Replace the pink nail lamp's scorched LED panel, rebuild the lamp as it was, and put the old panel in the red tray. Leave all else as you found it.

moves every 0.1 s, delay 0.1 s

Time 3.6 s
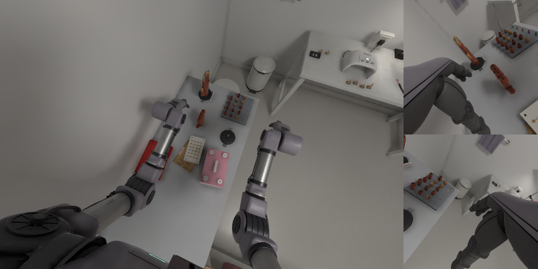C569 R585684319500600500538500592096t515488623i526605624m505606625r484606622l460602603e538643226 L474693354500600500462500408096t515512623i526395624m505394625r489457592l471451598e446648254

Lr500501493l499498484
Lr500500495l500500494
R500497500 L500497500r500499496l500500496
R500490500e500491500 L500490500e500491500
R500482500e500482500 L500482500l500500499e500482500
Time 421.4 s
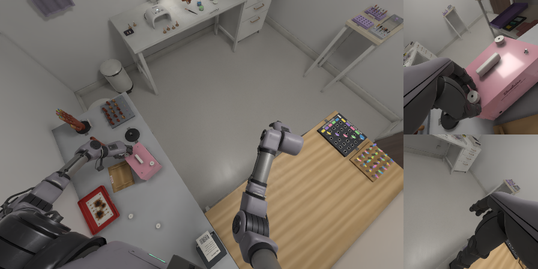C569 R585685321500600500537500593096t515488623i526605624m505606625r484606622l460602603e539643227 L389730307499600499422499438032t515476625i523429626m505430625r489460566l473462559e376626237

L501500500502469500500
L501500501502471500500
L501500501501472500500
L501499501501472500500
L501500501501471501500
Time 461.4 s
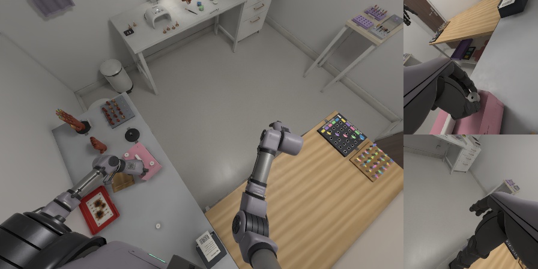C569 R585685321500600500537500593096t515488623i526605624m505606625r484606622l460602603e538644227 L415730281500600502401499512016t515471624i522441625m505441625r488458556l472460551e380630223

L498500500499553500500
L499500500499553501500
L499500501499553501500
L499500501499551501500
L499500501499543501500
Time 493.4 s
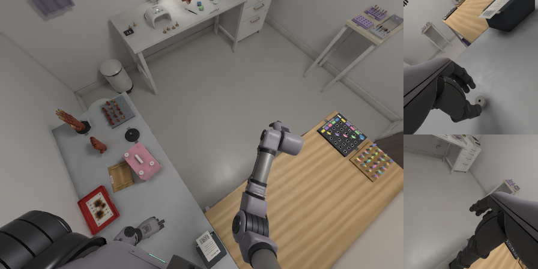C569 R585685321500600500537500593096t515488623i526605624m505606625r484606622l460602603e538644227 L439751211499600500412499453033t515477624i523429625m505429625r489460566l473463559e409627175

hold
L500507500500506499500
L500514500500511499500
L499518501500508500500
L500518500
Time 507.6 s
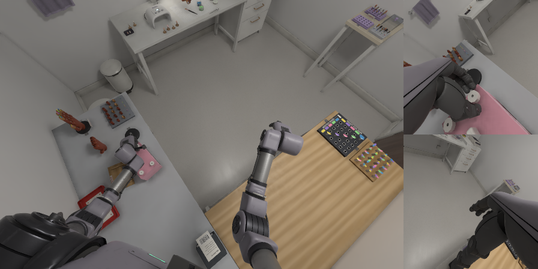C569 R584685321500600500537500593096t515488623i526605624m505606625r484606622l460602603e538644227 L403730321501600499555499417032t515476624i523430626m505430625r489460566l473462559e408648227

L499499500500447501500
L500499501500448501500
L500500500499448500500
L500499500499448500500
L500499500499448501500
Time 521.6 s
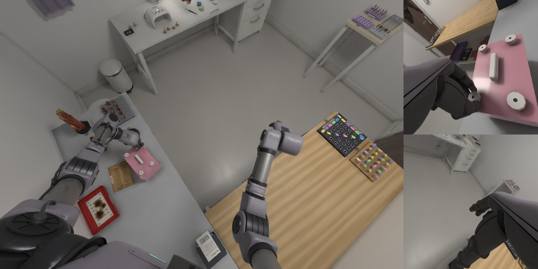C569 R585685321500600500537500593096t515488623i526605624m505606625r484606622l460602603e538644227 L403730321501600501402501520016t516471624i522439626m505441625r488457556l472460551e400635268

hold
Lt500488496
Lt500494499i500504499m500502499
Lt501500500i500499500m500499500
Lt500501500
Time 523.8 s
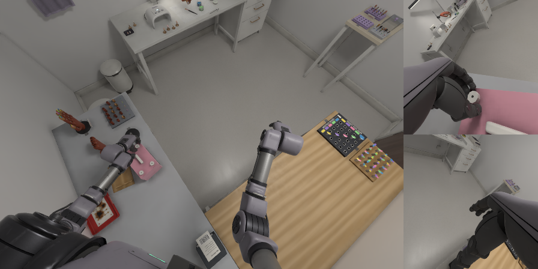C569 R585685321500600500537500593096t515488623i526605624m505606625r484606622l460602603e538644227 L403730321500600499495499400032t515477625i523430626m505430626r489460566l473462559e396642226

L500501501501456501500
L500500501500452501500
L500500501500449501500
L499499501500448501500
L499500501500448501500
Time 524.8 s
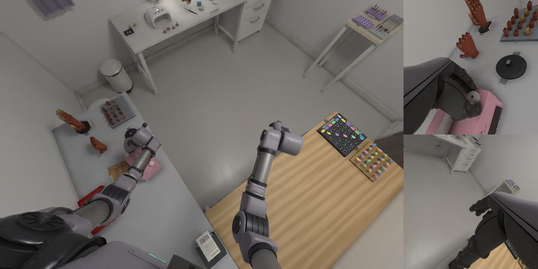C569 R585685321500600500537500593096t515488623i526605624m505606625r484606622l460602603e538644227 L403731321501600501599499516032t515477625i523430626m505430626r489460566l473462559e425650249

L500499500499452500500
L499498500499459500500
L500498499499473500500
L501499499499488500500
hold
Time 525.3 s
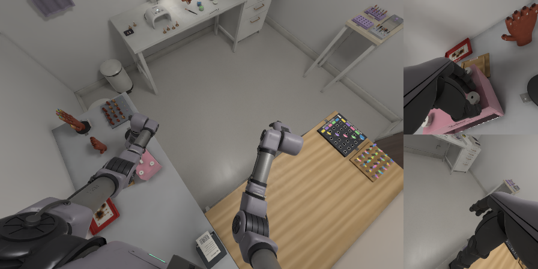C569 R584685321500600500537500593096t515488623i526605624m505606625r484606622l460602603e538644227 L403730321500600501560499580032t515477625i523430626m505430626r489460566l473462559e429642270

hold
Lt500499500i500503500m500501500
Lt500496500i499506500m500505500
Lt500495500i499507500m500506500
Lt500495500i499507500m500506500
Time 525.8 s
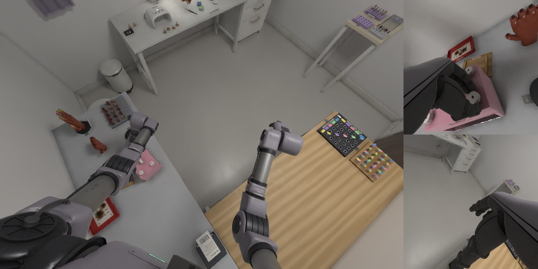C569 R585685321500600500537500593096t515488623i526605624m505606625r484606622l460602603e538644227 L403730321500600500558500581026t515475625i522434626m505433626r489460566l473462559e429642271

Lt500495500i499507500m500506500
Lt500500499i499508500m500506500
Lt500501500i500502499m500506500
Lm500506499
Lt500496499i499507498m500501499
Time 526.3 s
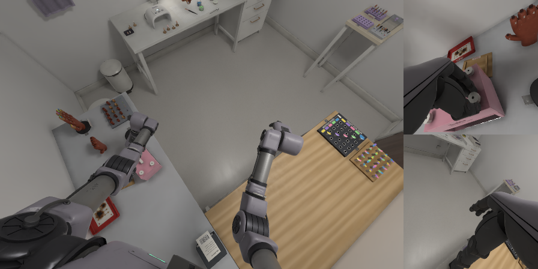C569 R584685321500600500537500593096t515488623i526605624m505606625r484606622l460602603e538644227 L403730320500600500558500581019t515474625i522440626m505441626r489460566l473462559e429642271

L500500501t501490498i499510498m500502498r500500499l500500499
Lt501486496i499512497m500505497r500500497l500500497
Lt501484496i499512496m500506497
Lt502484496m500506497r500500497
L500500501500509500500i499512496r500500497l500500498
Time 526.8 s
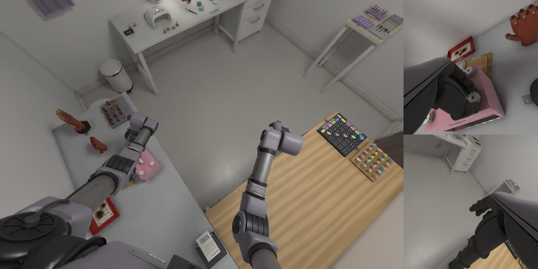C569 R585685321500600500537500593096t515488623i526605624m505606625r484606622l460602603e538644227 L403730320500600500558500581016t514472624i521441627m505442625r489460563l473462556e429642271

L500500501500522500500l500500498
L500500501500535500500r500500497l500500498
L500500502500545500500r500499497l500499498
L500500502501550500500t502489497i499510497m500504499l500499498
L501500501501551500500t502488497i499511497r500499498l500499498
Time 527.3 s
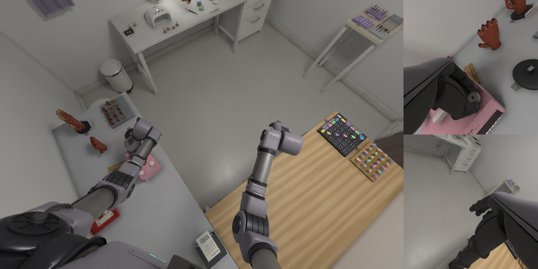C569 R585685321500600500537500593096t515488623i526605624m505606625r484606622l460602603e538643227 L403730321500600499593500537016t515472624i521441627m505442625r488459558l473462554e428647259

L501500501501550500500r500499498l500499498
L501500501500551499500t502487497i499512496m500505498
L501500501500552499500t502485496r500499499l500499499
L501500500501551500500t502487497r500499499
L502500500501550499500t502485496
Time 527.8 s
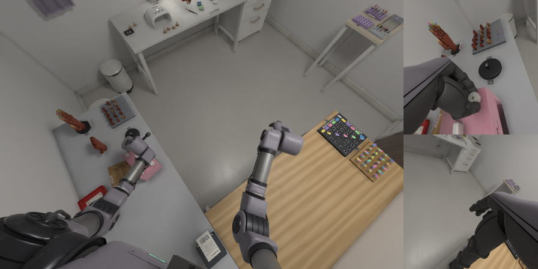C569 R584685321500600500537500593096t515488623i526605624m505606625r484606622l460602603e539643227 L403730321500600499584500446016t515472624i521441627m505442625r488458556l472460551e417650235

L502500500500551499500t502484496i499513496
L501500499500549499500m500505497
L500500499500544499500
L500501499500540499500t501485496i499514495m500506497
L500501499500538499500
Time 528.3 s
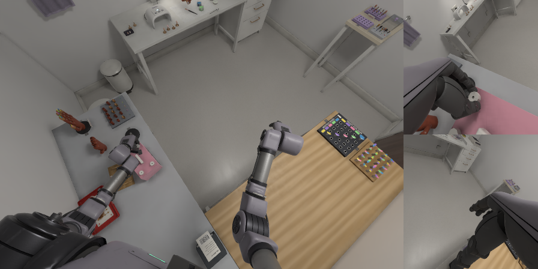C569 R585685321500600500537500593096t515488623i526605624m505606625r484606622l460602603e538644227 L403730321499600500511500401016t516471625i522440627m505442625r488457555l472460551e401645225

L499501498499536499500
L499501498499536500500
L499501498499535500500
L499501498499536500500
L499501498498538500500
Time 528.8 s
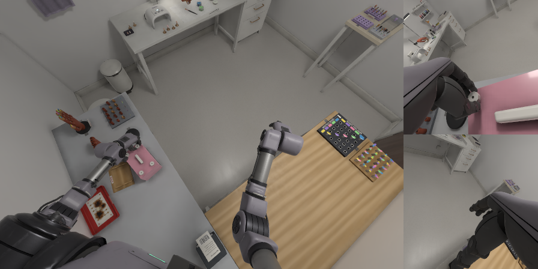C569 R585685321500600500537500593096t515488623i526605624m505606625r484606622l460602603e538644227 L404730321499600501448500415015t515472625i522440627m505442625r488457555l472460551e389638232

L498500497498543500500
L498500498499546499500
L498500498499549499500
L499500498498549500500
L498500499498543500500
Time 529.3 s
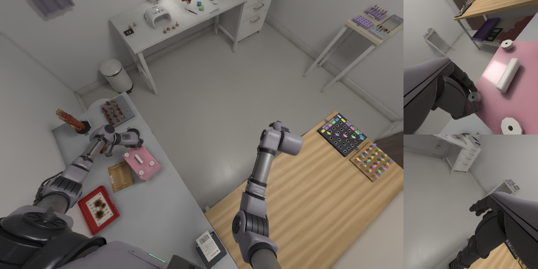C569 R585685321500600500537500593096t515488623i526605624m505606625r484606622l460602603e538644227 L404730321499600502402500482015t515472625i522440627m505442625r488457555l472460551e390635252

L498500499498532500500
L499499499498517500500
Lm500504498
hold
L499500499
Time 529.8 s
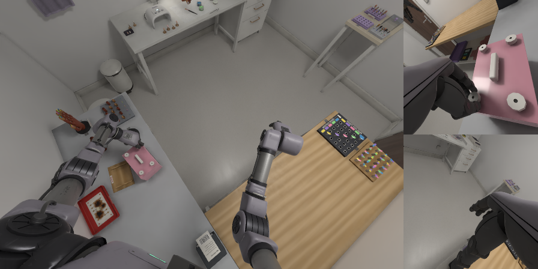C569 R585685321500600500537500593096t515488623i526605624m505606625r484606622l460602603e538644227 L404730321500600501402500520016t515472625i522440627m505442625r488457555l472460551e400635267

Lt501490497i499509497m500503499
Lt500498500i500502500m500501500
Lt500501500i500499500m500499500
hold
Lt500501500i500499500
Lm500499500
L499500500500496500500t500504500i500497500m500496500
L500500500500484500500t500506499i501493498m500490499r500502504l500501503
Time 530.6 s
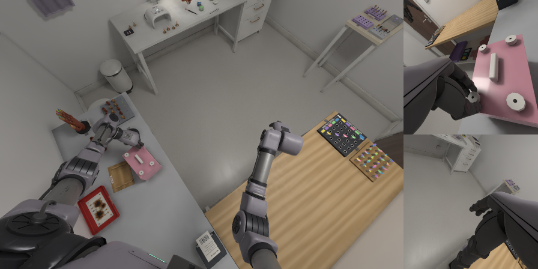C569 R585685321500600500537500593096t515488623i526605624m505606625r484606622l460602603e538644227 L403730321500600500402500520020t515474625i522438627m505440626r488457555l472460551e401635268

L500500500500470500500i501490498m500490499r500501505l501502505
L500500500500459500500t500503500i501493499m500494500r500500506l501502506
L501500500501452500500t500500501i500497500r500501506l500501505
L501500500501450500500t500498501r500501505
L501500500501452499500t500497500r500502504l500500502
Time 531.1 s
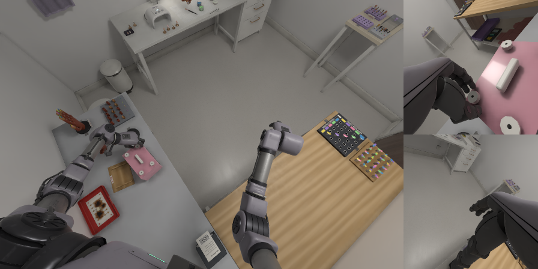C569 R585685321500600500537500593096t515488623i526605624m505606625r484606622l460602603e539644227 L403730321499600499407498463035t515479624i523429626m505430625r488458562l473462557e389635250

L501500501501456499500
L501500501501461500500
L501499501501464500500
L501499501502464500500
L502500501502465500500
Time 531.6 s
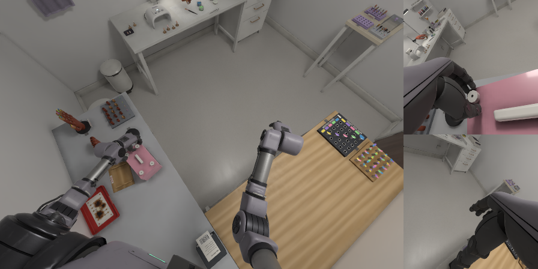C569 R585685321500600500537500593096t515488623i526605624m505606625r484606622l460602603e538643227 L403730321500600498460498408032t515476625i523429626m505430625r489460566l473462559e390639231

L502500501501465501500
L501500501501461501500
L500500501501458501500
L500501501500456500500
L500500502500452500500
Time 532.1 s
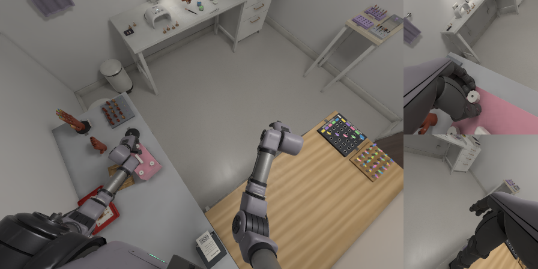C569 R585685320500600500537500593096t515488623i526605624m505606625r484606622l460602603e538644227 L403730321500600499529499404032t515476625i523429626m505430625r489460566l473462559e402645225

L500500501500449501500
L500499501500448501500
L500499501500448501500
L500499501500448501500
L501500500499448501500
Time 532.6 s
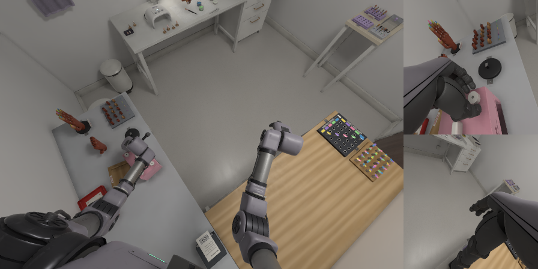C569 R585685321500600500537500593096t515488623i526605624m505606625r484606622l460602603e538644227 L403730321501600500593499464032t515476625i523429626m505430625r489460566l473462559e418651236

L500500500499449501500
L500499500499448500500
L500499500499450500500
L500499500499456500500
L501499500499464500500
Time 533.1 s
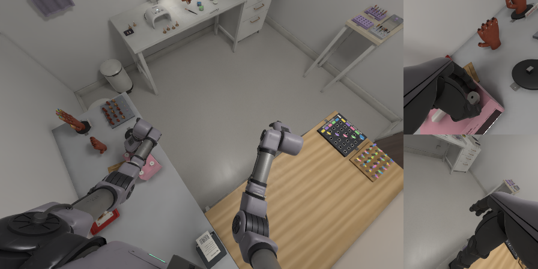C569 R585685321500600500537500593096t515488623i526605624m505606625r484606622l460602603e538644227 L403731321501600501584499554032t515476625i523429626m505430625r489460566l473462559e428647261

L501499500499477500500
L501499500499491500500
hold
hold
Lt500498500i500503500m500501500
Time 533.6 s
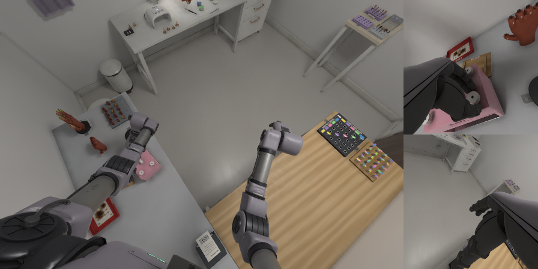C569 R585685321500600500537500593096t515488623i526605624m505606625r484606622l460602603e538644227 L403730321500600500560500580032t515476625i523429626m505430625r489460566l473462559e429642271

Lt500495500i499506500m500505500
Li499507500
Lt500495500i499507500m500505500
Lt500495500i499507500m500505500
Lt500500499i499507500m500505500
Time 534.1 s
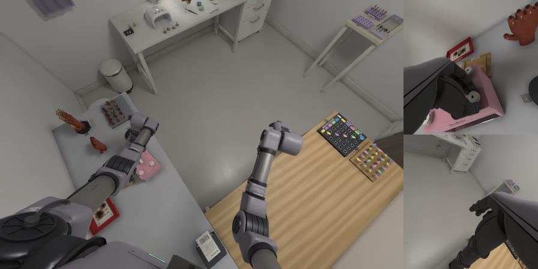C569 R585685321500600500537500593096t515488623i526605624m505606625r484606622l460602603e538644227 L403730321500600500560500580022t515472625i522436626m505435625r489460566l473462559e429642271

Lt500501500i500502499m500505500
Lm500503500
Lt501491498i500506498m500501499
Lt501485497i499508498m500502498r500500497l500500498
L500500500500501500500m500503498
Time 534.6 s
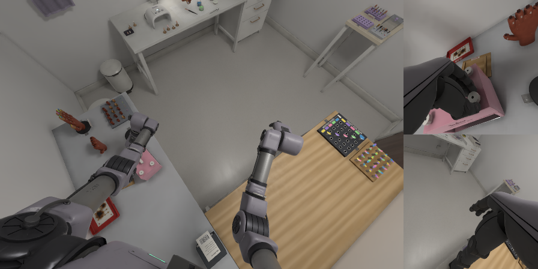C569 R585685321500600500537500593096t515488623i526605624m505606625r484606622l460602603e538643227 L403730321500600500560500580019t515473625i522439626m505439626r489460566l473462559e429642271

L500500500500512500500t501488497i499508498m500504498r500500497l500500497
L499500500500526500500r500500497
L499500500500539500500r500500497l500500498
L500500500500547500500t501487496i499509497m500505498r500500497l500500498
L500500500500551500500t502486496i499509497r500499497l500500498
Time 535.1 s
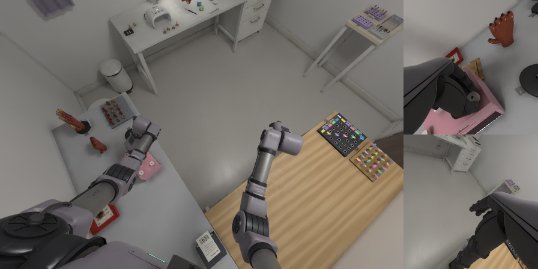C569 R585685321500600500537500593096t515488623i526605624m505606625r484606622l460602603e538644227 L403730321501600500583500555017t515471625i522440626m505439625r489460561l473462556e428646262

L500500500501552500500t502484496i499510497m500506498l500499498
L500500500501550500500r500499498l500499498
L500500500501551500500r500499498l500499498
L500500500501550500500l500499498
L500500500501551500500
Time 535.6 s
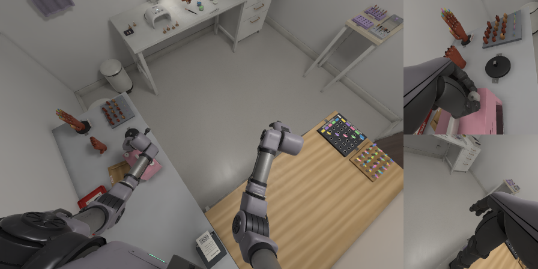C569 R585685321500600500537500593096t515488623i526605624m505606625r484606622l460602603e538644227 L403730321500600499594500466016t515470625i522440626m505440625r488459557l473461553e419651237

L500500500501551499500t500485495r500499499l500499499
L500500500500550499500
L500500499500546499500
L500500499501544499500
L500500499501541499500
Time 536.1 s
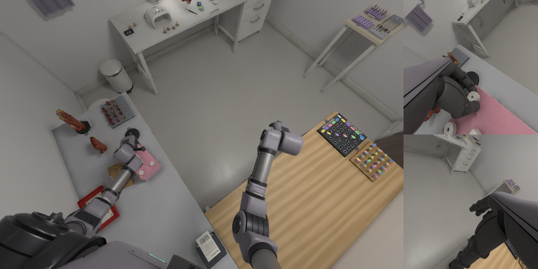C569 R585685321500600500537500593096t515488623i526605624m505606625r484606622l460602603e538644227 L403730321499600499530499405016t515470624i522440626m505439625r488458556l472460551e403646225

L499500500500537499500
L499500500500535500500
L499500499500535500500
L499500499499536500500
L499500499499536499500
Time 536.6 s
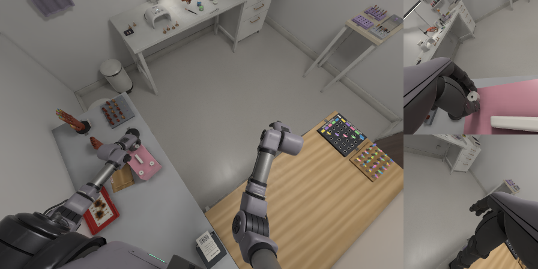C569 R585685321500600500537500593096t515488623i526605624m505606625r484606622l460602603e538644227 L403731321499600501461500408016t514470624i522440626m505439625r488458556l472460551e391639230

L499500499499539499500
L499500499499542499500
L500499500499547499500
L500499500499549500500
L500499500499547500500
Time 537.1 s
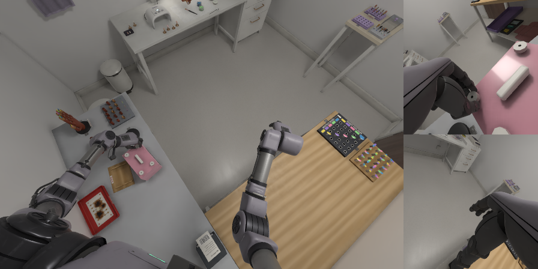C569 R584685321500600500537500593096t515488623i526605624m505606625r484606622l460602603e538644227 L403731320499600501409500459016t514470624i522440626m505439625r488458556l472460551e388635248

L499500500499540500500
L500499500499528500500
L500499500498514500500
hold
Lt502489497i499508497m500504498r500499500
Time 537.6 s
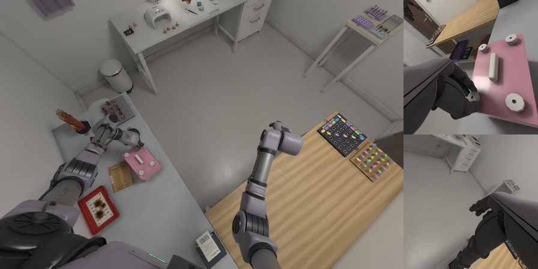C569 R585685321500600500537500593096t515488623i526605624m505606625r484606622l460602603e538644227 L403731320500600501402500519016t514470624i522440626m505439625r488458556l472460551e400635267

hold
Lt501494499i500504499m500502499
Lt500499500i500500501m500500501r500501500
Lt499500500i500499500m500499500
L500500500500499500500t500500499
Lt500500499i500499499m500499499
Lt500501500i500499500m500499500
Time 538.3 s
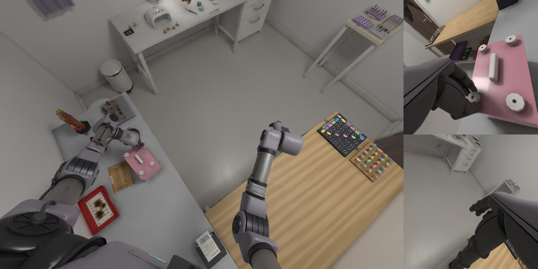C569 R585685321500600500537500593096t515488623i526605624m505606625r484606622l460602603e538644227 L403730320500600500402500519019t514472625i522439626m505438625r488458556l472460551e401635267

L500500500500493500500t500504500i501495500m500495500r500500501
L500500500500480500500t501508500i501491499m500493500r500501505l500501504
L500500500500466500500t501506500i501492499l501502505
L500500500501453500500t501502500r500501505l501502506
L500500500501449500500t500498500i500499500r500501505l500501504
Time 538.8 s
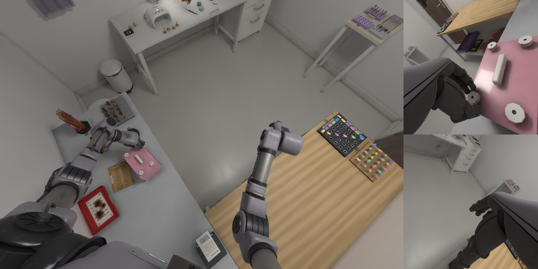C569 R585685321500600500537500593096t515488623i526605624m505606625r484606622l460602603e538644227 L403731321499600499400499491033t515479624i522431625m505431625r488459560l473461554e394635259

L500500500501452500500t500497500r500501505l500500503
L501500501501456500500l500500502
L501500501501459499500
L501500501501462500500
L501500501501464500500
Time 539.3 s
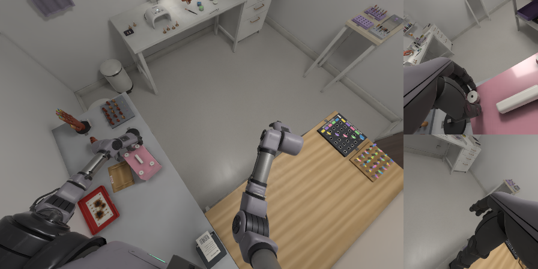C569 R585685321500600500537500593096t515488623i526605624m505606625r484606622l460602603e538644227 L403731321500600498441498419032t515477624i523430625m505430625r489460566l473462559e387637236

L501500501501464500500
L500500501502465501500
L501500501501464501500
L501500500501460501500
L500500501501455501500
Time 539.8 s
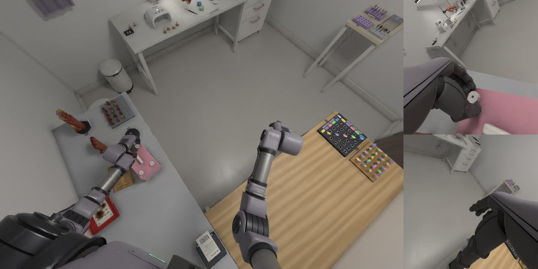C569 R585685320500600500537500593096t515488623i526605624m505606625r484606622l460602603e538644227 L403730321500600499503499400032t515476624i523430625m505430625r489460566l473462559e398643226

L500501501500451501500
L499500501500448501500
L499500501500446501500
L499500500500445501500
L500500500500446501500
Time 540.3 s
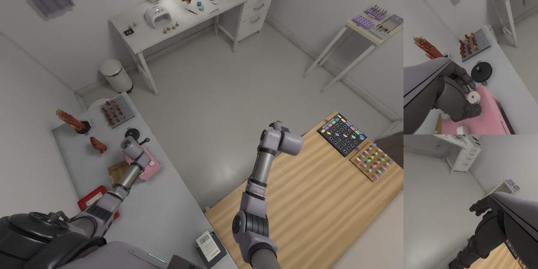C569 R585685320500600500537500593096t515488623i526605624m505606625r484606622l460602603e538644227 L403731321501600500581499442032t515476624i523430625m505430625r489460566l473462559e414650232

L500500500499445501500
L500500500498445500500
L501499500499444500500
L501499500499451500500
L500499499498459500500
